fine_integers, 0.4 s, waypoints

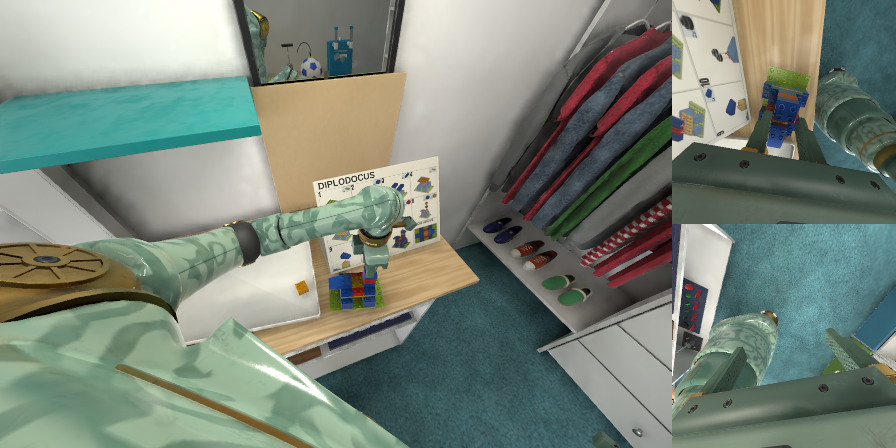R 247 -329 -5, 0 0 -100, 0 -100 0, 110. L 423 130 151, 1 -1 -100, -81 -58 0, 33. Base. Head 31 47. Camera 112 41 645, 58 35 -73, 51 -86 0
24672,-32932,-471,-31406,2,8,11000,42266,12983,15054,27957,-14308,178,3331,0,0,0,5402,8208

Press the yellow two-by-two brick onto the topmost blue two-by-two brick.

24645,-32914,-425,-31407,0,3,11000,38646,19688,14141,29011,-11952,79,3331,8,-10,-2,5381,8211
